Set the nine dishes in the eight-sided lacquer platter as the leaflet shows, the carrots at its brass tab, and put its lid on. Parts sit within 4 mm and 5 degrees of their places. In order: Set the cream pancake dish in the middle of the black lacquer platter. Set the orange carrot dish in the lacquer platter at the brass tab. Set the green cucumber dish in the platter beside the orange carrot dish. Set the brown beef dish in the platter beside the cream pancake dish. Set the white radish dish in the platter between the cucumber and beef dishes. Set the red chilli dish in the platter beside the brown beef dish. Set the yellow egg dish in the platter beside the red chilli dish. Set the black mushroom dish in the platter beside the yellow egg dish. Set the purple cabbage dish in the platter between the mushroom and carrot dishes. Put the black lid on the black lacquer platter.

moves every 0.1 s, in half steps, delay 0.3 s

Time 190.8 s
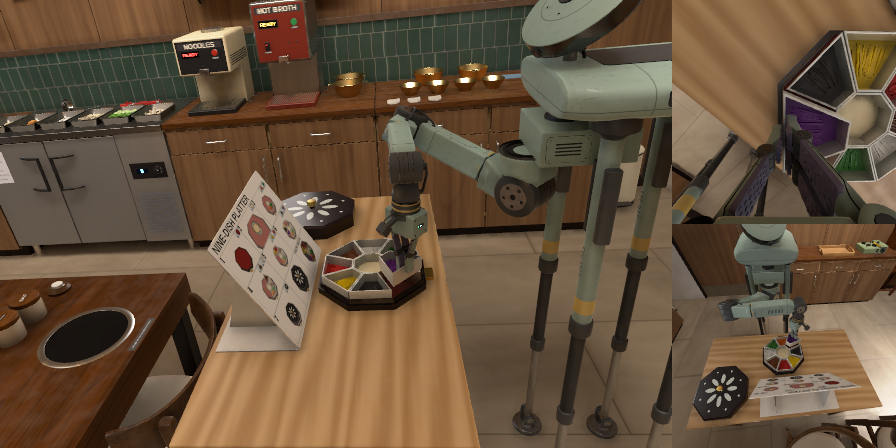C528 R527662493498600502434497576003e540606582

R497520504
R497520504
R499520503e496516502
R499518503
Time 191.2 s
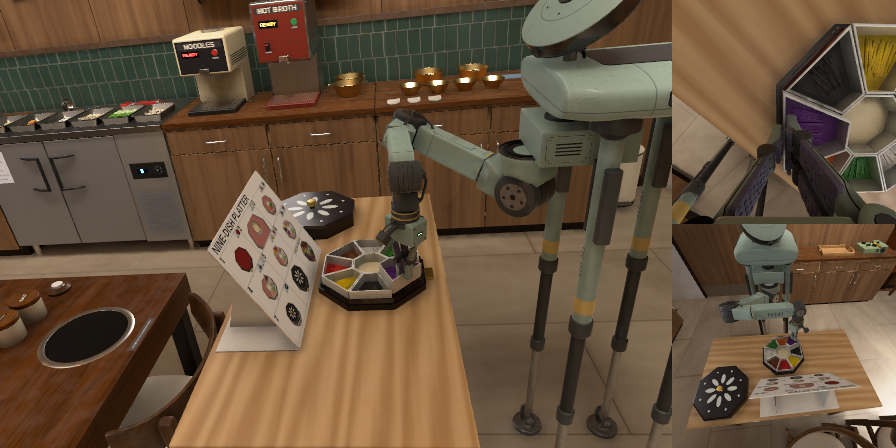C528 R527667494498600502434497575003e539607582

R500518500
R500514500
R500508500
R500504500
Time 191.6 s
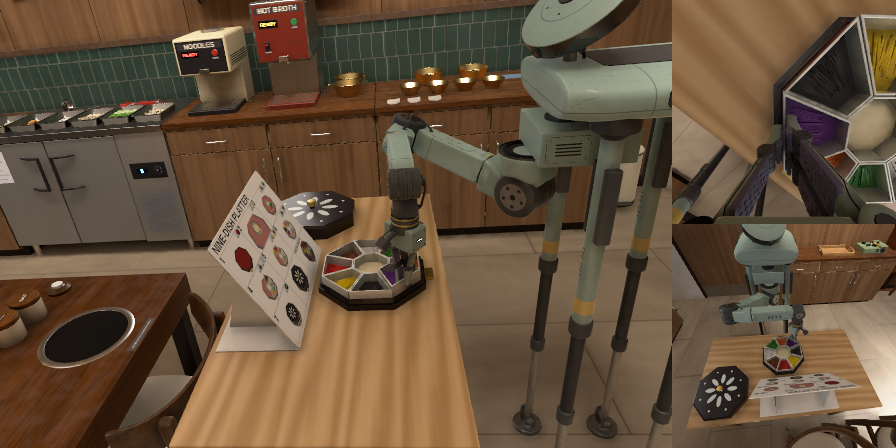C528 R526672494498600502434497575003e539611583

hold
hold
R500500500500500500510
R500500500500500500508
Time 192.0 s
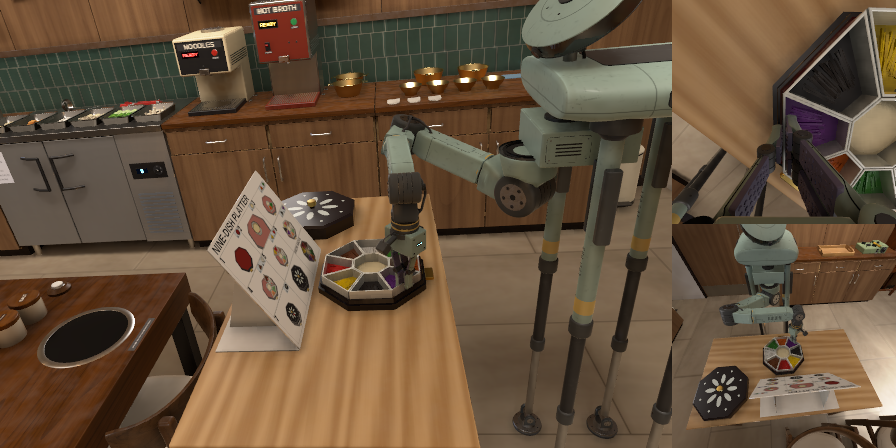C528 R526673494498600502434497575003e539611583

hold
hold
hold
hold
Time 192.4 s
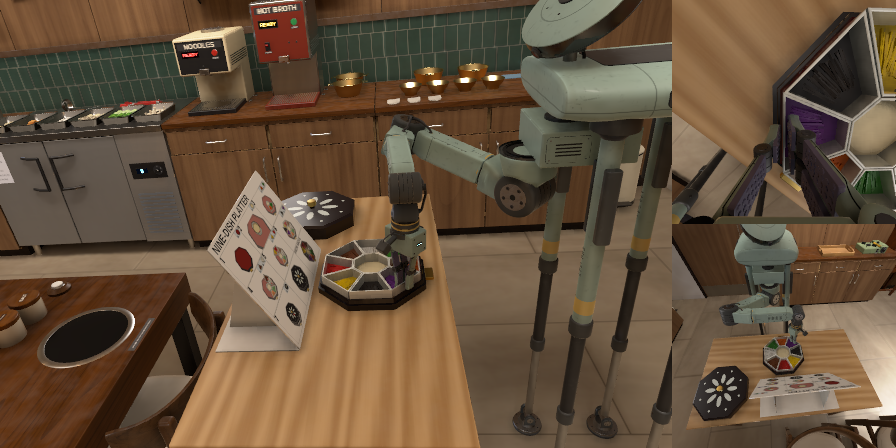C528 R526673494498600502435497576014e539611583

hold
R500490500
R500476500
R497454504
R495438512
R483440532502498499500
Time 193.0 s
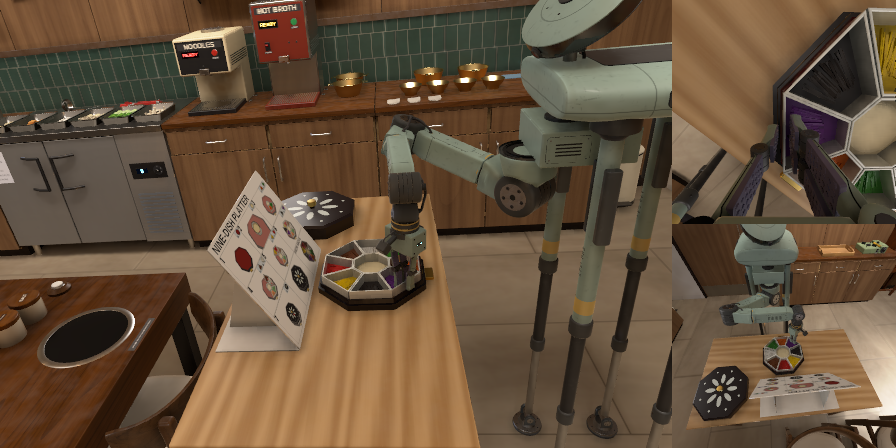C528 R526672494498600502434497576014e539610583

R468456555501496497532
R453480582499494498500
R443494602500492500500
R438500614500492500500e564526557
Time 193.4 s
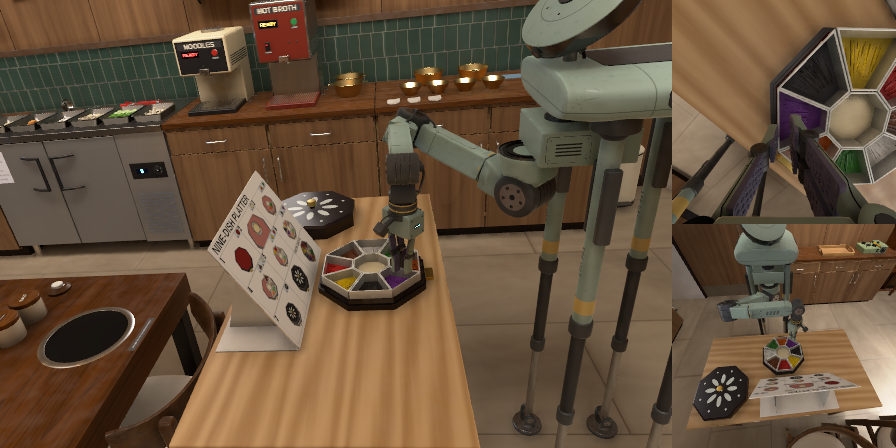C528 R525661497498600502434497575014e542607585

R437502617502494499500e568502548
R436502618502494499500e558500537
R436500618500492500500
R435500621500492500500e543496520
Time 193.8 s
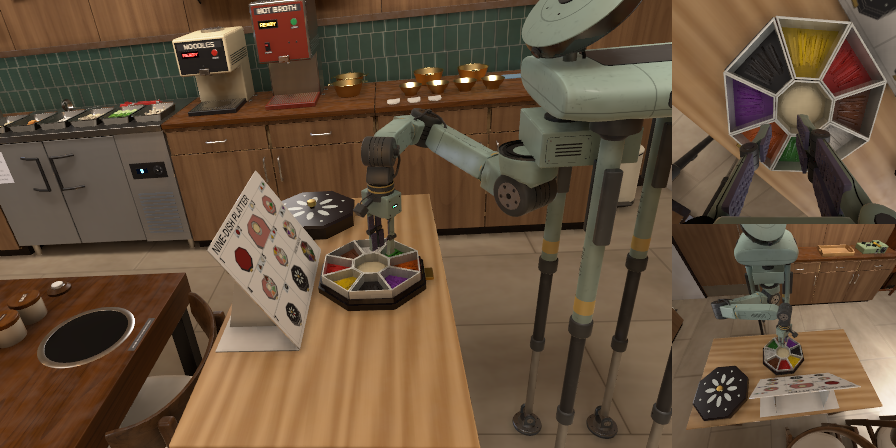C528 R512659521499600501430499571040e558612599

R436502618502492499500e536482513
R434498619503492501500
R435500616501492502500
R434502619501492502500
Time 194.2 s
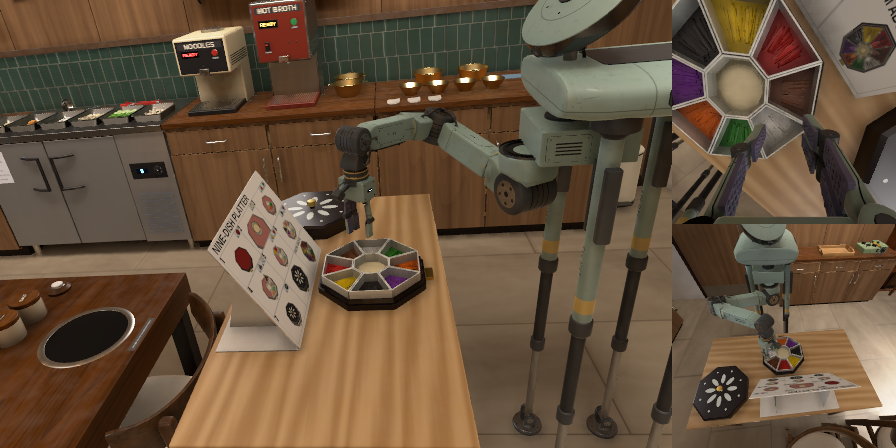C528 R498659546500600500426500567046e566611604

R436502618501492502500
R434500619503492501500
R435500616503492501500
R436500613503492501500
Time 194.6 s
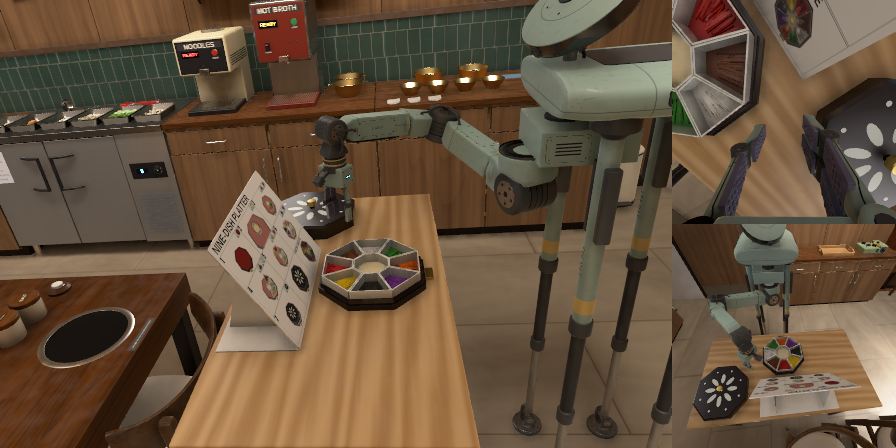C528 R486659567500600500423500563046e567613605

R438500610501494502500
R445500597503494501500
R456500575
R471498547504496503500
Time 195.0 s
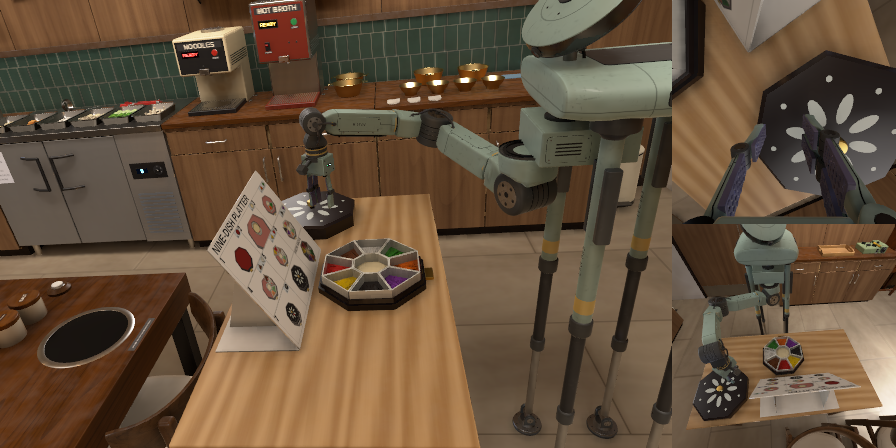C528 R473659592501600499419501559046e560615602

R483498523
R492500506
hold
R498500501
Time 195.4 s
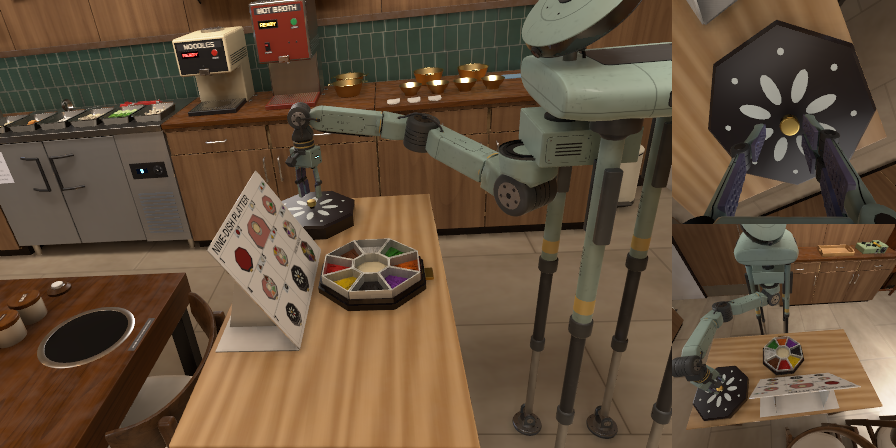C528 R463659609501600499417501556046e550615595

hold
hold
R500510500
R500524500
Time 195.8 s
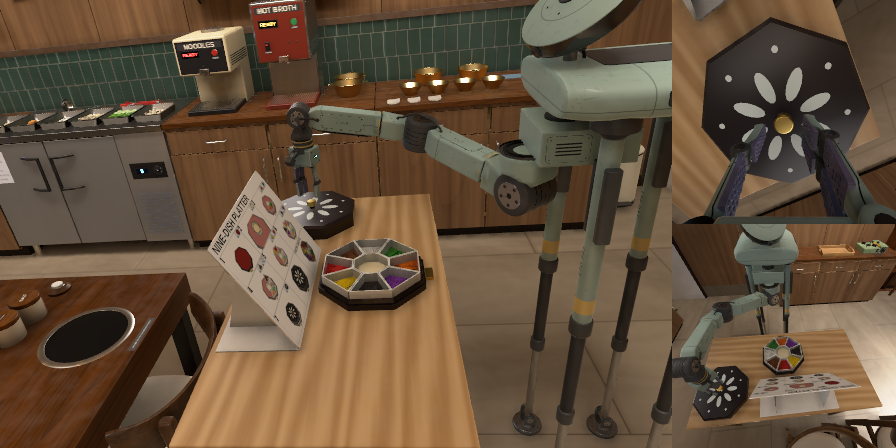C528 R463659610500600500417500556046e550615595

R501538502
R500542500
R500534500
R500522500500502500460
R500512500500502500460
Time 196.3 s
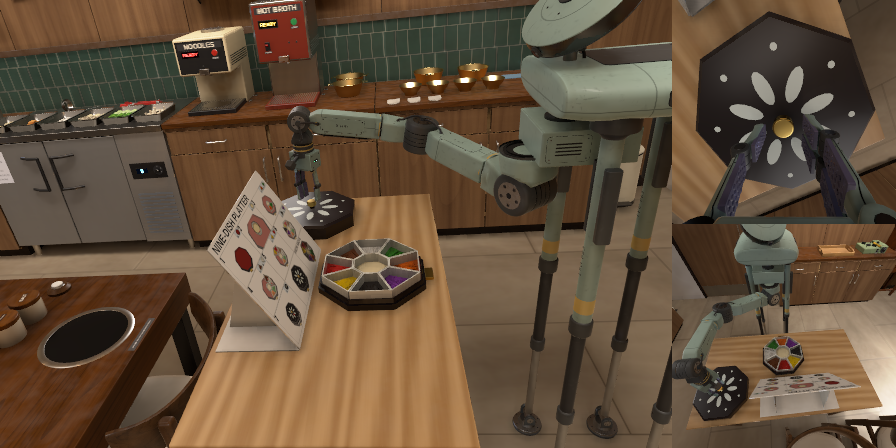C528 R463664610500600500417500556046e551619597

R500506500500500500460
R500502500500500500462
hold
hold
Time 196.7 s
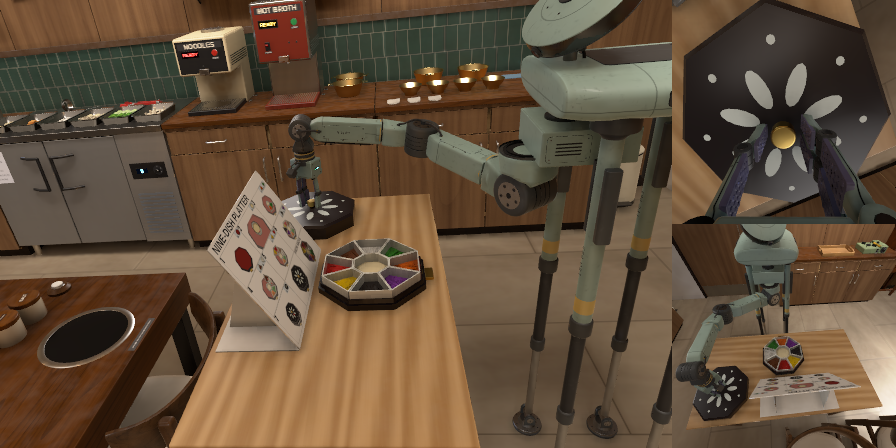C528 R463668610500600500417500556038e551620597

hold
hold
R500500500
R503492501
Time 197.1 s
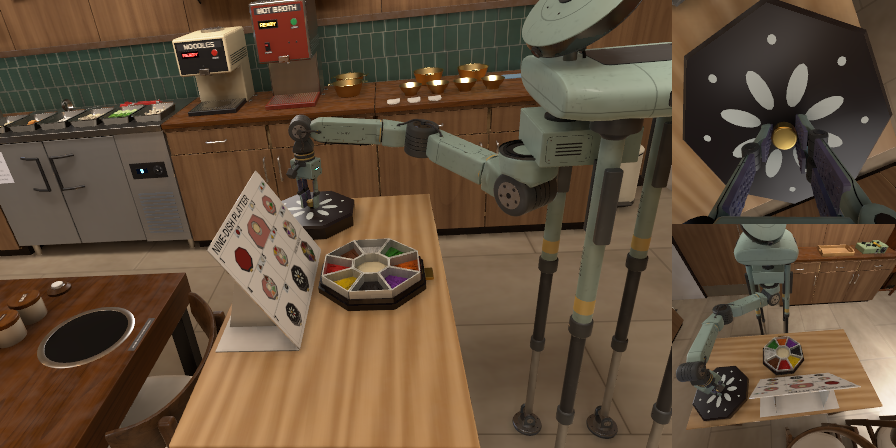C528 R463669610500600500417500556028e551620597

R508480498
R526450493
R548426488
R574422481
R596434472
R605460463e601472537
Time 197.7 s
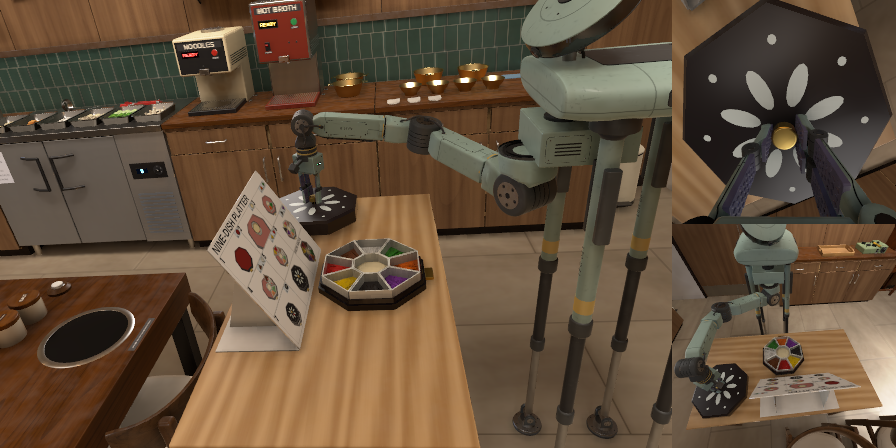C528 R466663609500600501417500556028e554618598

R607482455e604468529
R605496447e598476523
R601498439e591486518
R593496428e576492512
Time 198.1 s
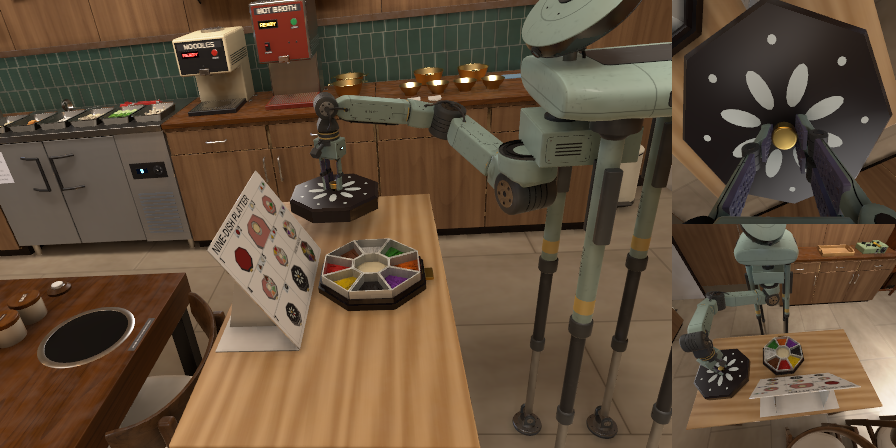C528 R486652603499600501418498556028e572611606

R586496418e562492506
R572498410e544490502
R559498401e524488499
R542496392e499482494
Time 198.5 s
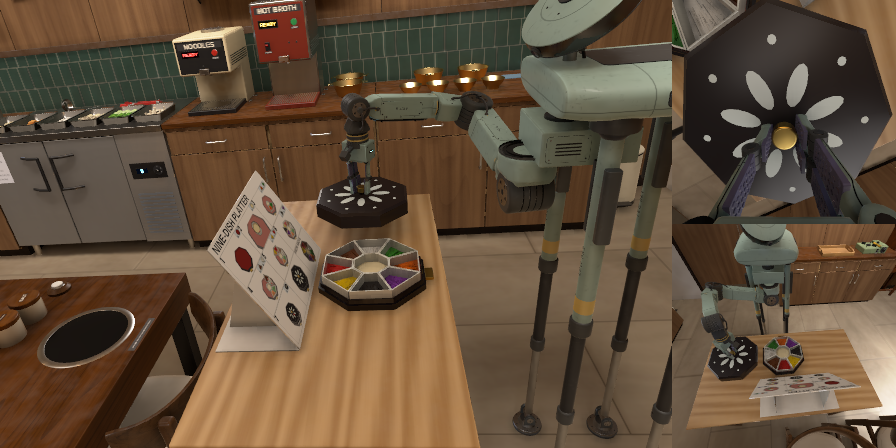C528 R509652587499600501418499557028e595607610

R525496385497498499500e472490494
R508498383e445490491
R495498380
R485498381
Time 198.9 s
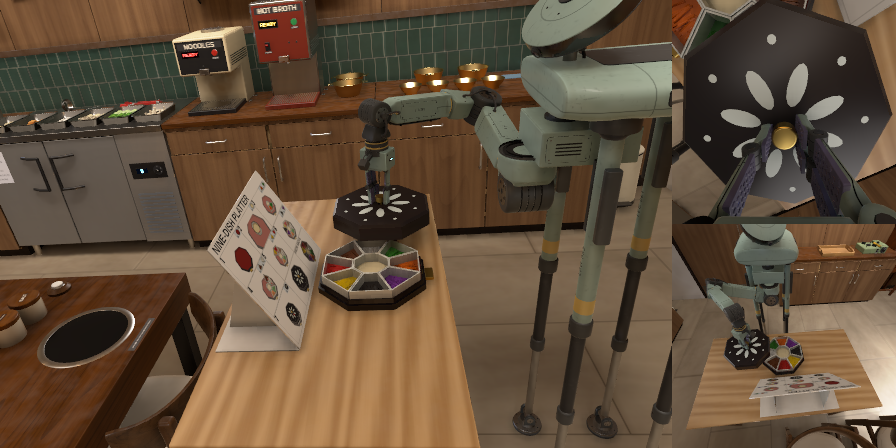C528 R518652568500600501418499557028e598604610

R474496383
R465496387e395488460
R461496392e388510460
R461502405e393526460
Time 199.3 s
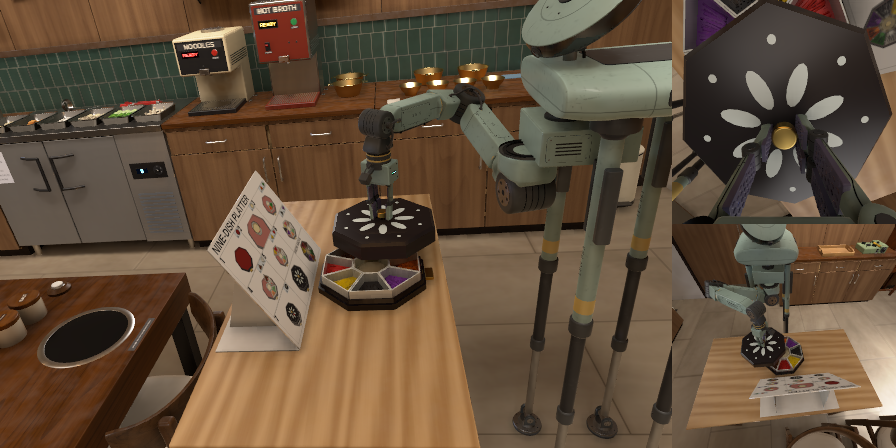C528 R516652541500600501417500556028e579599604

R467510425
R476522450
R486532473
R495528491
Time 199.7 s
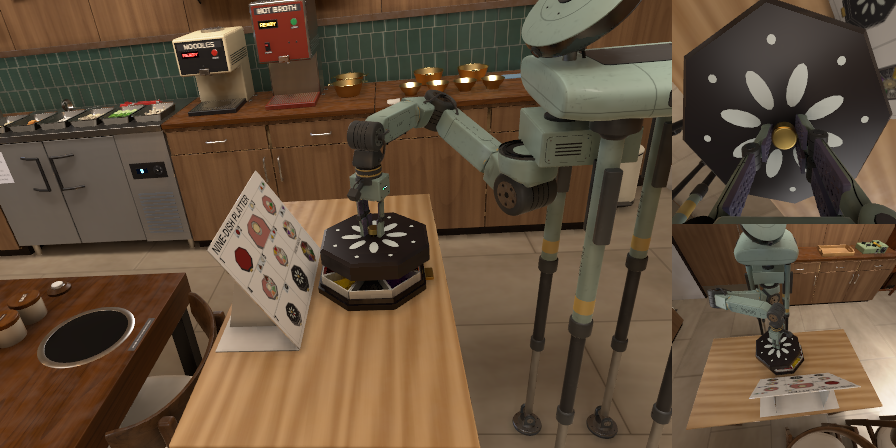C528 R509652523500600500417500556028e562600598

R498516496
R500506500
hold
hold
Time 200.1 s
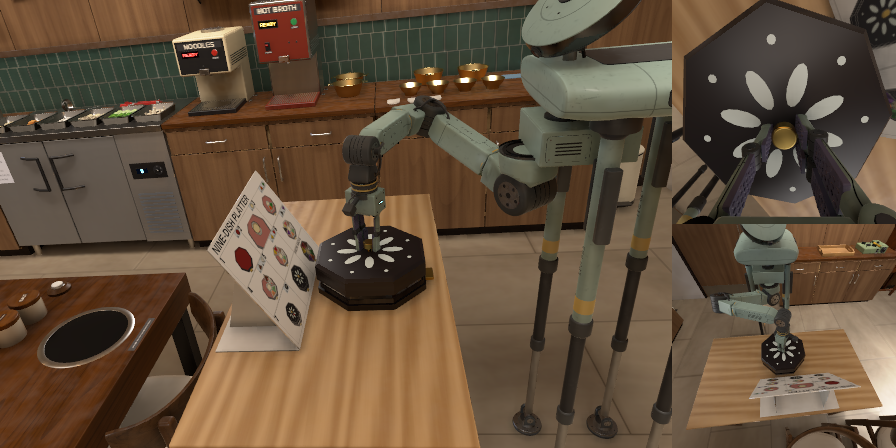C528 R506659518500600500417500556028e554603594

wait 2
R502500499
R501506497502500499500
R499508498
R500508500
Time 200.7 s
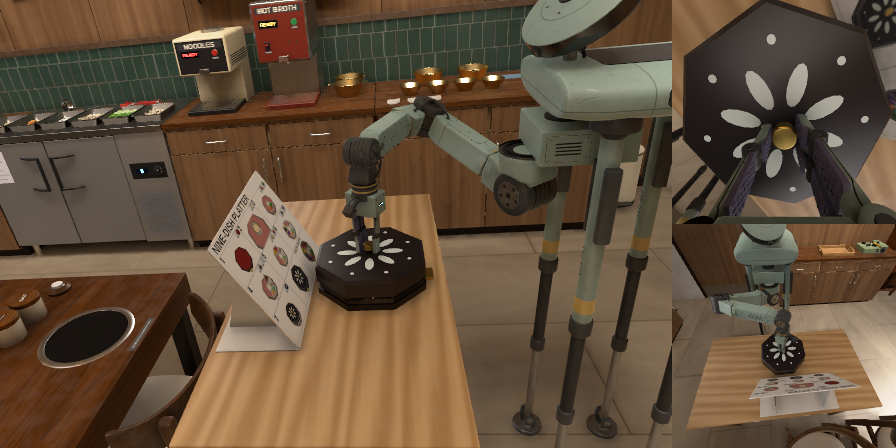C528 R506659518500600500417500556028e554603594

R501508502
R501510502
R500510500
R500508500
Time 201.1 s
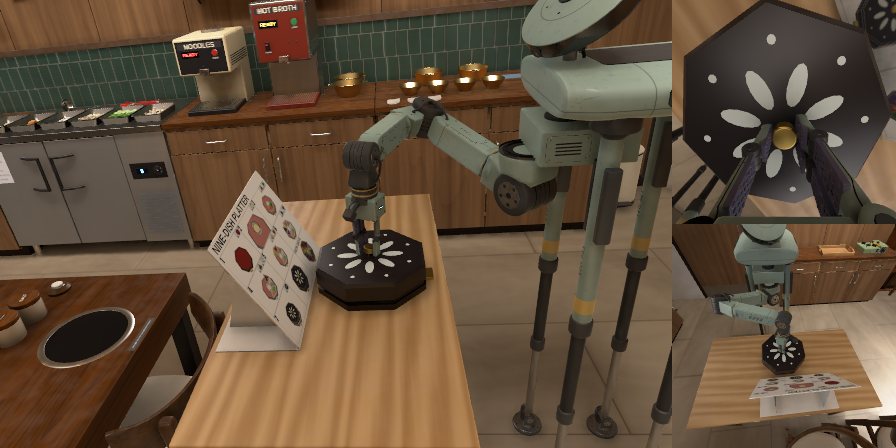C528 R506662517500600501417500556028e554604594

R500508500
R500508500
hold
hold
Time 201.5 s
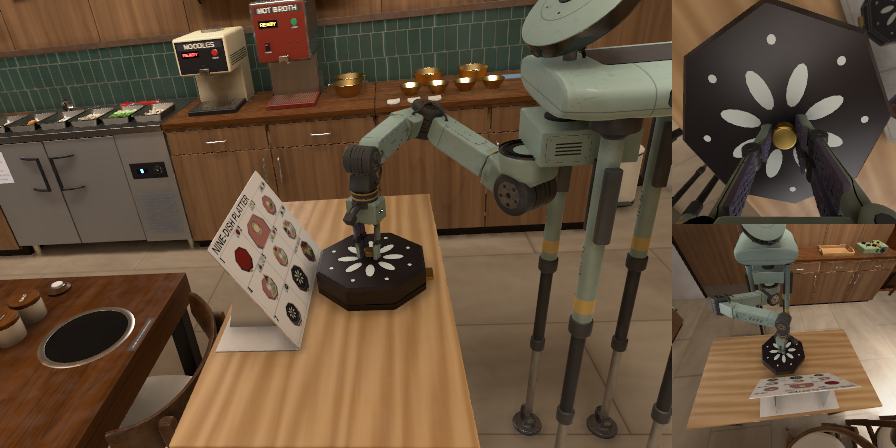C528 R506664518500600501417500556028e553605594

R502504499500500500531
hold
R500502500
hold
R500498500
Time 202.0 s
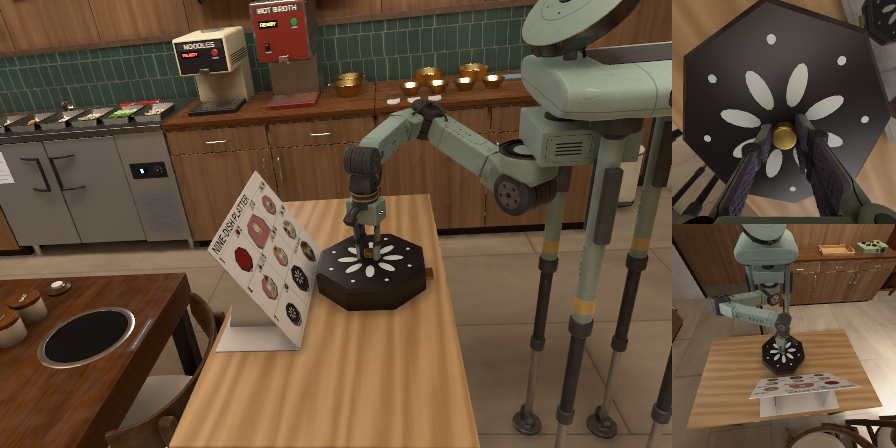C528 R506665517500600501417500556033e553605594

R500496500
R500492500
R500482500
R500460500
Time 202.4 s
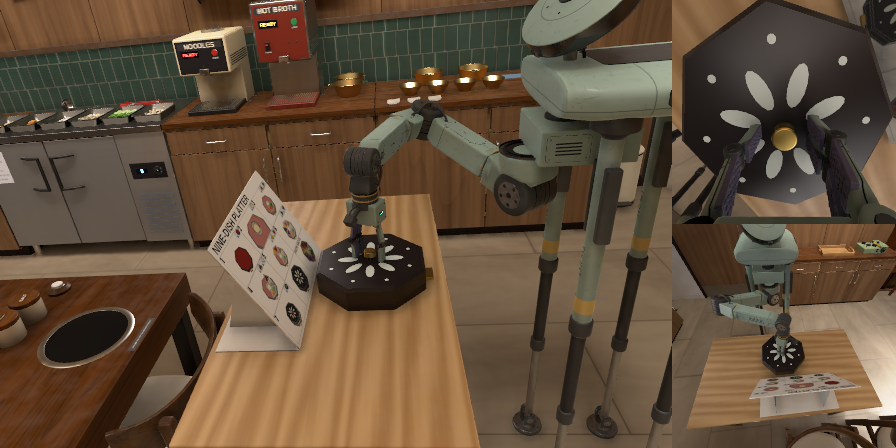C528 R506665517500600501417500556060e553605594

R500436500
R500418500
R500410500
R500418500
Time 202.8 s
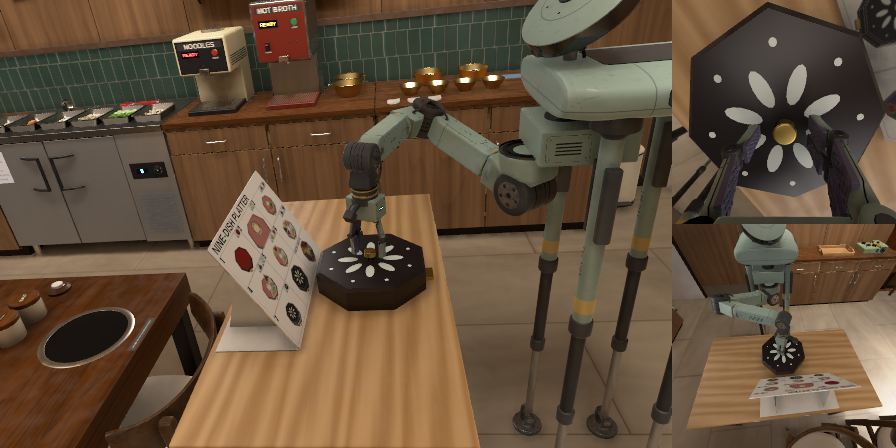C528 R506659517500600500417500556060e554602593

R500428500
R500452500
R499472498
R500488500
